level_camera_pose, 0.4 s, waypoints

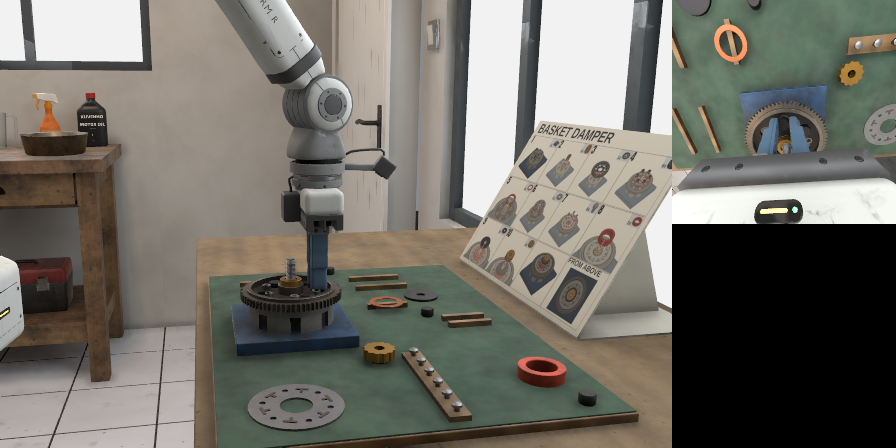R -24 250 854, 0 100 0, 19 0 -98, 16. Base. Camera 1155, 0 21 98, 100 0 0
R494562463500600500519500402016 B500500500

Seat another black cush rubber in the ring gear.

R494563464500600499519500402031
